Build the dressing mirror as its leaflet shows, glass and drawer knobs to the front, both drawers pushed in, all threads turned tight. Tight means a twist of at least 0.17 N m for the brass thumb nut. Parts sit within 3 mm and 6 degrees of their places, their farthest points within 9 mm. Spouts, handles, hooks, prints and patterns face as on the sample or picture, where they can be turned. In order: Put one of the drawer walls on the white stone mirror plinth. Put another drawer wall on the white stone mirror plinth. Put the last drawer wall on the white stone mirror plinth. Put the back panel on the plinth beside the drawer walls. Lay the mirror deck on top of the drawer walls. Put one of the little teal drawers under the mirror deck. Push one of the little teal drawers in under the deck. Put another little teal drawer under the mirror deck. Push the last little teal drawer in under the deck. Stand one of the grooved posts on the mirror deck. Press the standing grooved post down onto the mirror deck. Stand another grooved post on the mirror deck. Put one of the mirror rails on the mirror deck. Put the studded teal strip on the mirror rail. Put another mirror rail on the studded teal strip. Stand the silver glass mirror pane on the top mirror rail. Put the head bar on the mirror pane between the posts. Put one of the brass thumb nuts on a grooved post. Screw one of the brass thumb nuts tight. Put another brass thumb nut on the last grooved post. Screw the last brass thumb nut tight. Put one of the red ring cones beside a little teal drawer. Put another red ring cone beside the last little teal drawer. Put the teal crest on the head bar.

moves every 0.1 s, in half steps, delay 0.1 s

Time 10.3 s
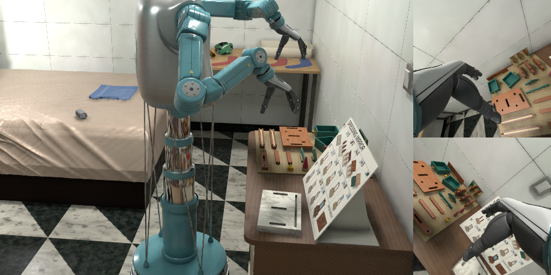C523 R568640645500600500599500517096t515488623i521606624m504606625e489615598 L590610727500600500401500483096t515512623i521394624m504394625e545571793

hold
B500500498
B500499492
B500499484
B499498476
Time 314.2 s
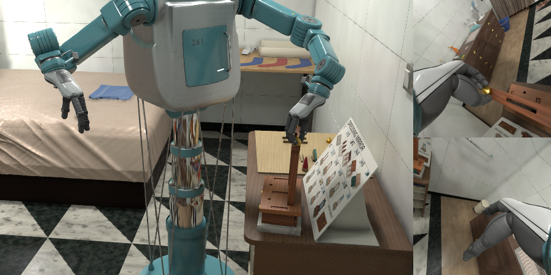C523 R414615541500600501565500424096t515488623i521606624m504606625e382595621 L570637568498600498565503576023t515472625i524435625m507434625e591570654

L498498500498454500500t500503500m500497500
L498500500500458502500
L500500500500460502500i499499500e508460498
L500500498500462500500
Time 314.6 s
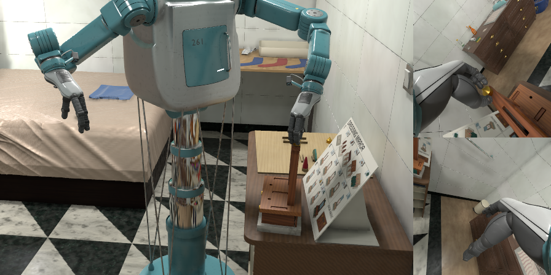C523 R413615541500600501565501424096t515488623i521606624m504606625e382595621 L570636568499600497541503591029t515475624i525431625m507431625e594566657

L498500498500462500500
L496502501500460502500
L498500500500456502500
L500500500500450500500
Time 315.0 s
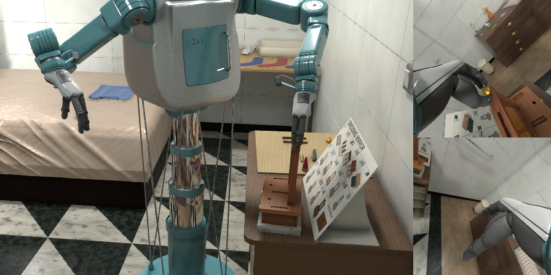C523 R413615541500600501565501424096t515488623i521606624m504606625e382595621 L569637568499600497514503599029t515475624i524431625m507431625e594560656

L502500500500440500500
L502498498500430500500
L500498498500420500500e474522473
L498498498500414500500
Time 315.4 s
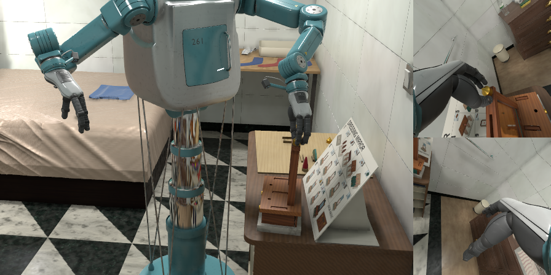C523 R414615541500600501565501424096t515488623i521606624m504606625e382595621 L570637568500600497472503596029t515475624i523431625m507431625e593564655

L500500498500412498500
L500500498500412498500e440518448
L498500498500412500500
L498500498500412500500
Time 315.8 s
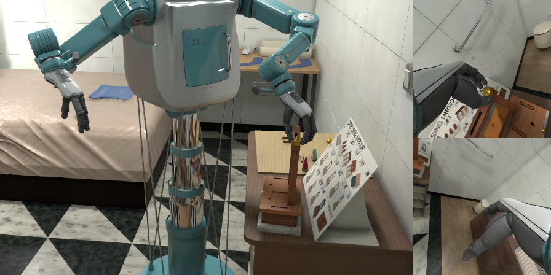C523 R413615541500600501565501424096t515488623i521606624m504606625e382595621 L570636567503600497416504554029t515475624i523431625m507431625e579570643

L498502500502416500500e417530455
L500502500502422500500
L500502502502440500500
L498500500500462500500
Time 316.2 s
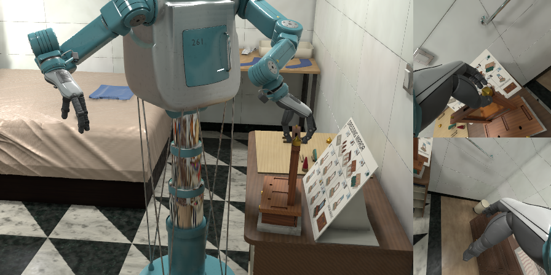C523 R413615541500600501565501424096t515488623i521606624m504606625e382595621 L570636567503600500400503497029t515475624i524431625m507431625e563574634

L498500500500482500500
L500500500
hold
hold
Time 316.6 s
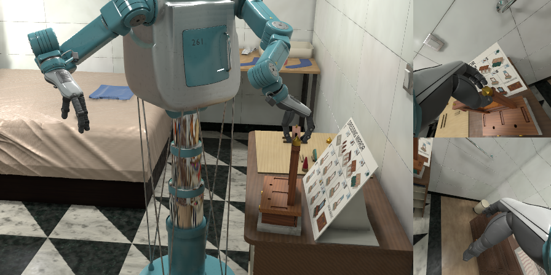C523 R413615541500600501565501424096t515488623i521606624m504606625e382595621 L569636567503600501401503485029t515475624i524431625m507431625e559574633

Lt501495500i500505500m500505500
L502500502500502498500
L502500502500504498500t500495500i500505500m500505500
L500500500500504500500t500498500i500505500m500505500
L500500500500504500500t500497499i500501499m500501499
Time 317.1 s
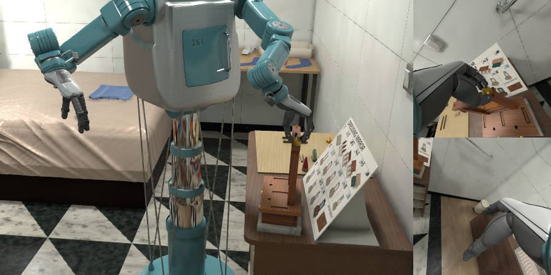C523 R413615541500600501565501424096t515488623i521606624m504606625e382595621 L570636568504600500401504487021t515472625i524435626m507435625e560574633

L500500500500506500500t501492498i500502499m500502499
L500502500500516500500t501488497i499504499m500503498
L500502500500528500500t501490497
L500502500500550500500t500490497i499506498m499506498
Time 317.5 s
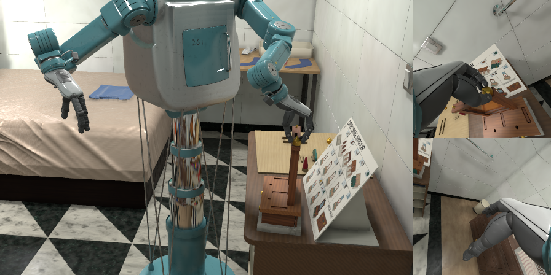C523 R413615541500600501565501424096t515488623i521606624m504606625e382595621 L569636568504600500400504493019t516470624i524436625m507436625e563574634

L500502502500570502500
L500502502500582502500e579504553
L498502502500586500500m500504499
L498502502500588500500
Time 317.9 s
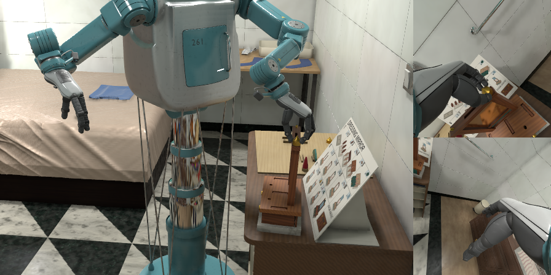C523 R413615541500600501565501424096t515488623i521606624m504606625e382595621 L569637568503600499408503538018t516470624i524437625m506437625e577574643

L498502502500588502500e562480550
L500500500500588502500
L500502500500586502500
L500502502500582502500
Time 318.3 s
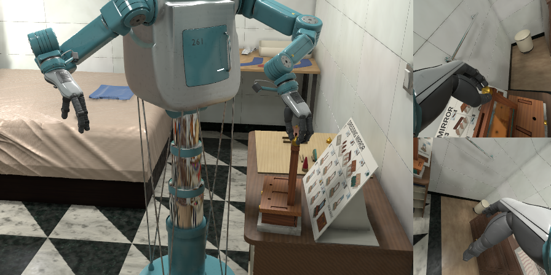C523 R413615541500600501565500424096t515488623i521606624m504606625e382595621 L569637568502600497457503590018t516470624i524437625m506437625e592570656

L500502502500576500500e522470518
L502502500500564500500
L502502498500554502500
L502500498500546502500
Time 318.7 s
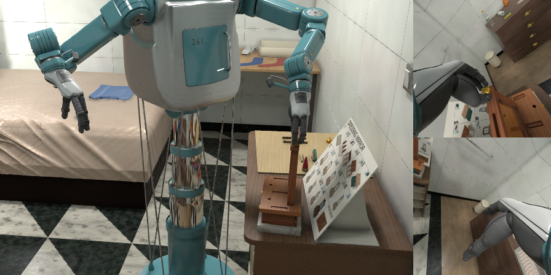C523 R413615541500600501565500424096t515488623i521606624m504606625e382595621 L569637568500600497502503600018t516470624i524437625m506437625e595566658

L502500500500540500500
L502500500500538500500
L500500500500536500500
L500500500498538500500t498490498
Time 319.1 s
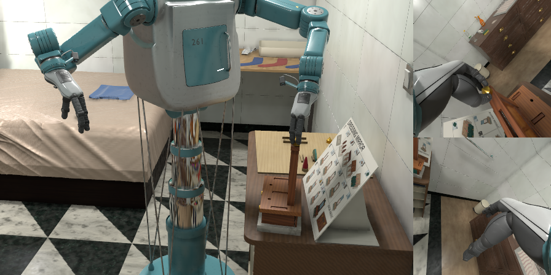C523 R413615541500600501565501424096t515488623i521606624m504606625e382595621 L569637568499600497532503595018t516470624i524437625m506437625e594565658

L500500500498540500500
L500502500500544498500
L500502498502548498500
L500502498500554500500
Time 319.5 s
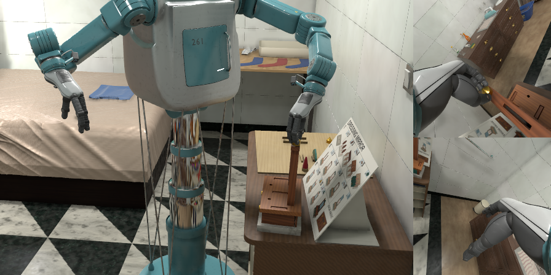C523 R413615541500600501565501424096t515488623i521606624m504606625e382595621 L569637568498600497558504581018t515470624i524437625m506437625e591571656

L500502500500556500500
L500502500500548500500
L500502500500536498500
L500500500500520498500
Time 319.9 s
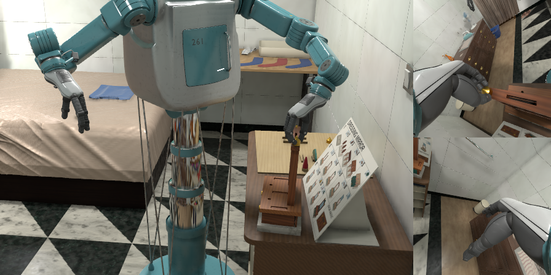C523 R413615541500600501565501424096t515488623i521606624m504606625e382595621 L569637568496600498585504552018t514470624i524437625m506437625e580573645

hold
hold
hold
L502500500500488500500t500495499i500503500m500503499
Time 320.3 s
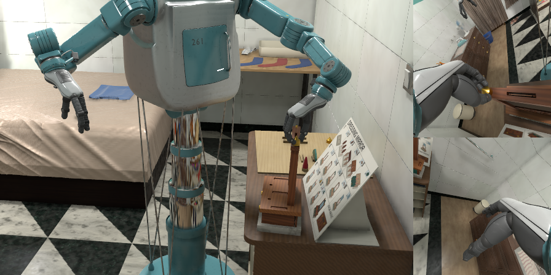C523 R413615541500600501565501424096t515488623i521606624m504606625e382595621 L569637568497600499588504547018t514470624i524437625m506437625e578573643

L502500498500474500500t500501500i500501500m500501500e538500533
L502500500500458500500i500499500m500499500
L502500500500446500500t500501500i500498500m500498500
L502498500500444500500t501501500i500497500m500497500
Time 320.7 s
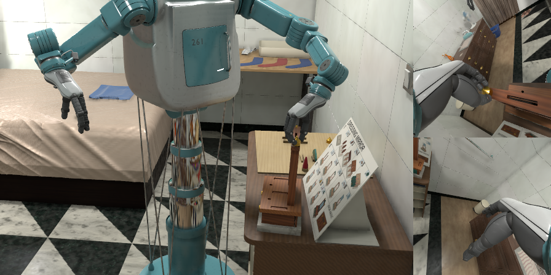C523 R413615541500600501565500424096t515488623i521606624m504606625e382595621 L569637568498600498579503562020t514472625i524436625m506436626e585573649

L500498500498448500500t501503500i500497500m500497500e537472531
L498498500498452502500t500504500i500496500m500497500
L500500500500456502500t500503500i500498500m500497500
L500500500500458502500
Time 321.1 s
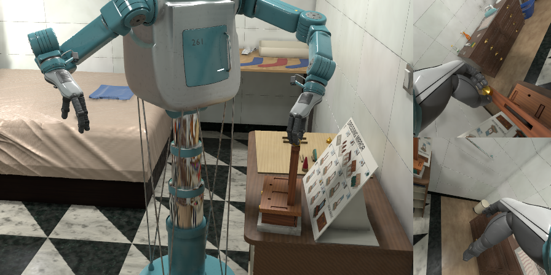C523 R413615541500600501565501424096t515488623i521606624m504606625e382595621 L570636568499600497550503587027t514474625i524432625m506432626e593568656

L498500500500460500500t501501500
L498500500500462500500
L498500500500462502500i500499500
L498500500500456502500
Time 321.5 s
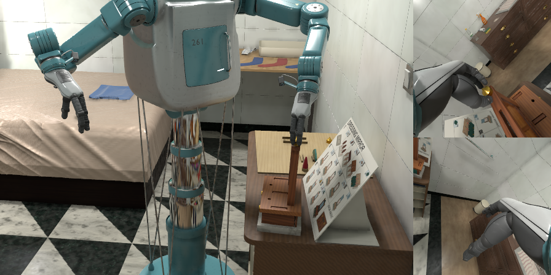C523 R413615541500600501565501424096t515488623i521606624m504606625e382595621 L570637568499600497520503598030t515476625i524431625m506430626e595561656

L500500498500450500500
L500500498500442500500
L500500498500434500500
L500498498500424500500e474524473
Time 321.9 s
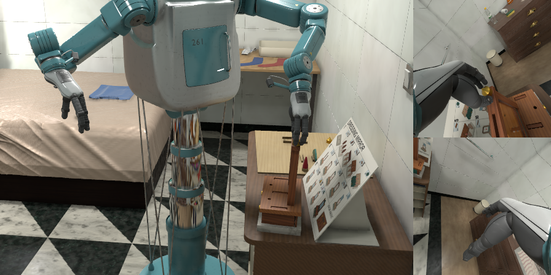C523 R413615541500600501565501424096t515488623i521606624m504606625e382595621 L569637568500600497488503599030t515476625i524430625m506430626e594563656

L500500498500416500500
L500500498500412498500
L500500500500412498500e444518451
L500500500500412500500
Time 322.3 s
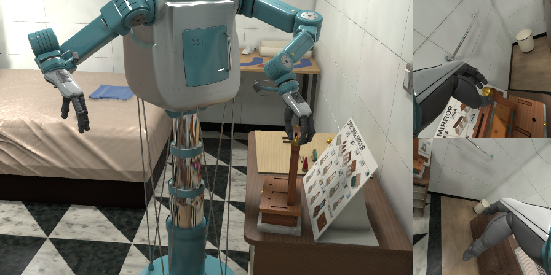C523 R413615541500600501565501424096t515488623i521606624m504606625e382595621 L569636567502600497435503576030t515476625i524430625m506430626e587569650

L500500498500414500500
L498502498502416500500
L498502500502422500500
L498502502502440500500
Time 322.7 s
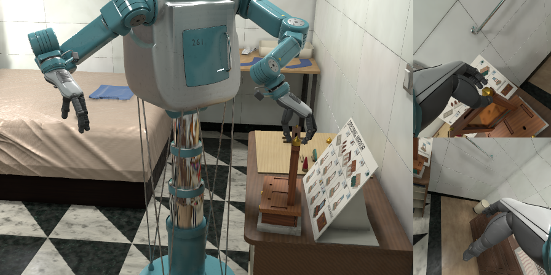C523 R413615541500600501565501424096t515488623i521606624m504606625e382595621 L570636567503600499403503522030t515476625i524430625m506430626e572573639

L500500502500462498500
L500500502500482500500
L500500500
hold
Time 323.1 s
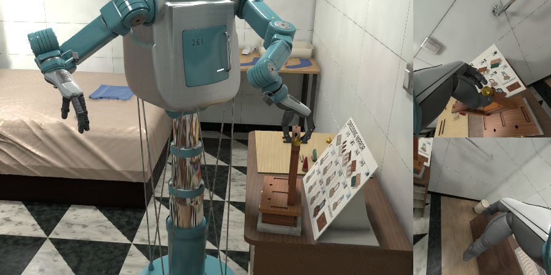C523 R413615541500600501565501424096t515488623i521606624m504606625e382595621 L569636568503600500401503490030t515476625i524430625m506430626e562574634

hold
L502500500t500496500i500503500m501504500
L502500500500502498500t500494500i500505500m501506500
Li500505500m500506500
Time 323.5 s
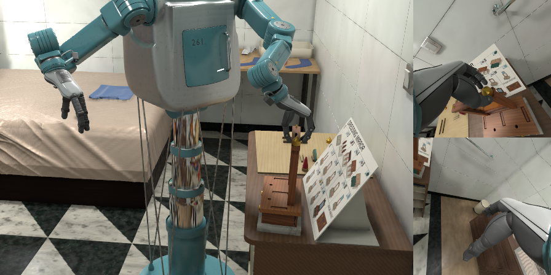C523 R413615541500600501565501424096t515488623i521606624m504606625e382595621 L569636567503600500400503491027t515474625i524432625m506432626e562574634

L500500500500504500500t500495500i500505500m500506500
L502500502500506500500t500500499i500505500m500502500
L502500502500508500500t500496499i500501500m500503499
L500502500500516500500t500491498i499501499m500504498
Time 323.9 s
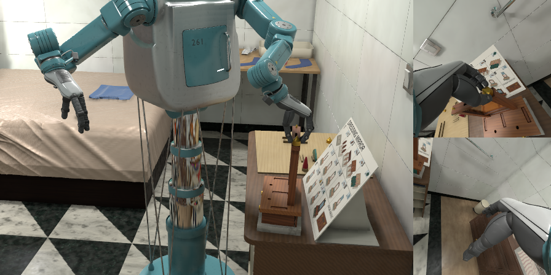C523 R413615541500600501565501424096t515488623i521606624m504606625e382595621 L570636568503600500400503495020t515472625i524437626m507437626e564574635

L498502500500528500500t500490498
L500502500500550500500i499502499
L500502502500570500500t500493498
L500502502500582502500t500492498i500503499
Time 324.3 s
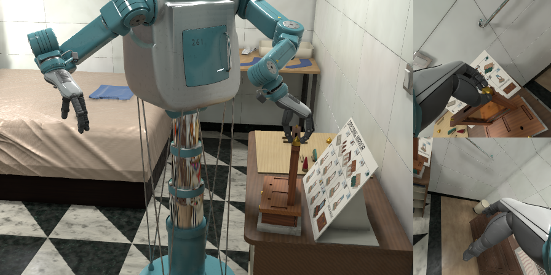C523 R413615541500600501565500424096t515488623i521606624m504606625e382595621 L569637567504600499402504522019t516470624i523436625m507437626e570574638

L498502502500586502500t500491498m499505498
L498502502500588500500t499490497i500504499
L498502502500590500500m500506497e560478550
L500500500500588502500
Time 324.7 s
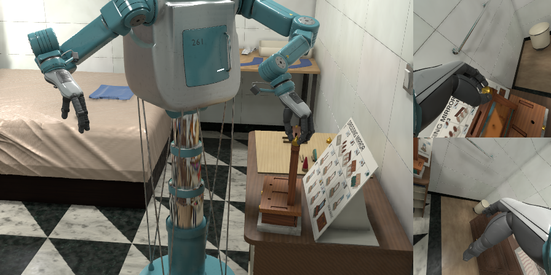C523 R413615541500600501565500424096t515488623i521606624m504606625e382595621 L569637568503600498435504575018t516469624i524436625m506437626e585572649

L502500500500586502500
L502502500500580502500e528472527
L500502500500572502500
L500500500500562500500
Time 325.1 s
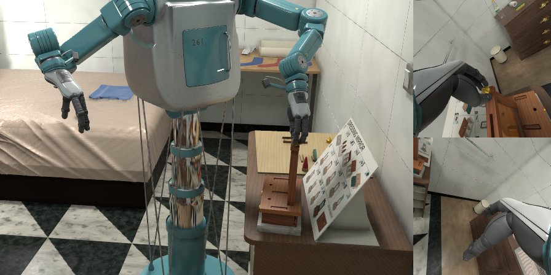C523 R414615541500600501565500424096t515488623i521606624m504606625e382595621 L569637568500600497490503599018t516470624i524437625m507437625e594567657

L502500500498552500500
L504500499500542500500
L502500500500538500500
L500500498500536500500
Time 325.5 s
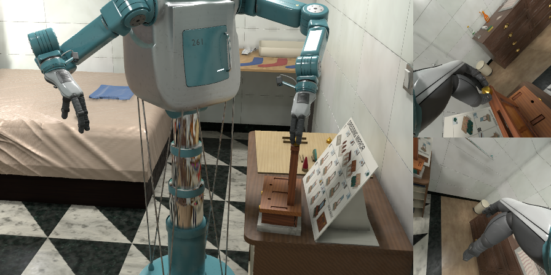C523 R413615541500600501565501424096t515488623i521606624m504606625e382595621 L569637568499600497525503597018t516470624i524437625m507437625e595563657

L500500498500536500500
L500500500500540500500
L500500500500542500500
L500500500500546500500
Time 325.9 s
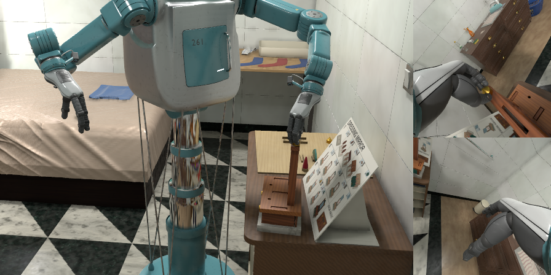C523 R413615541500600501565501424096t515488623i521606624m504606625e382595621 L569637568498600498551503586018t516470624i524437625m507437625e593568657

L500500500500552500500
L500500498500556498500
L500500498498558498500
L500500498498550500500
